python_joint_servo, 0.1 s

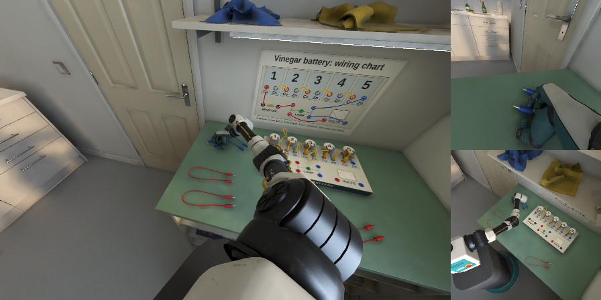R joints 27 48 52 81 -62 -20, 494 -536 847, 7 48 -87, 99 -14 0, 11, tips 18 28 106, 17 66 108, 6 43 74, -10 40 66, -21 39 60. Torso joints 380. Base. Head -50 45. Camera 52 -69 1483, 44 -54 -72, -77 -64 1
arm.servo_j([0.469, 0.834, 0.904, 1.422, -1.089, -0.352])
arm.gripper.move(0.011)
arm.move_thumb(0.018, 0.028, 0.106)
arm.move_index(0.017, 0.066, 0.108)
arm.move_middle(0.006, 0.043, 0.074)
arm.move_ring(-0.010, 0.040, 0.066)
arm.move_little(-0.021, 0.039, 0.060)
torso.move(0.380)
base.move(0.000, 0.000, 0.000)
head.move(-0.881, 0.785)

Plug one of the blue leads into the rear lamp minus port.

arm.servo_j([0.470, 0.832, 0.900, 1.420, -1.089, -0.355])
arm.gripper.move(0.005)
arm.move_thumb(0.018, 0.032, 0.106)
arm.move_index(0.018, 0.061, 0.108)
arm.move_middle(0.006, 0.043, 0.073)
